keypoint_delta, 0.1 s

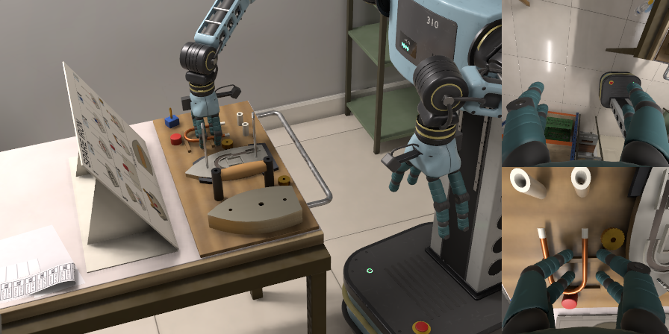R -167 1029 1505, 0 100 0, 26 0 -97, 31, tips 19 -24 131, 19 23 131, -19 24 131, -19 -24 131. L 239 779 920, 0 100 0, -44 0 90, 112, tips 19 66 131, 19 -66 131, -19 -66 131, -19 66 131. Base. Camera 1057, -4 60 80, 100 6 0

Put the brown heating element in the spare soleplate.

R500487501489499541511500459t500478500i500522500m500522500r500478500 L500500500 B500500500
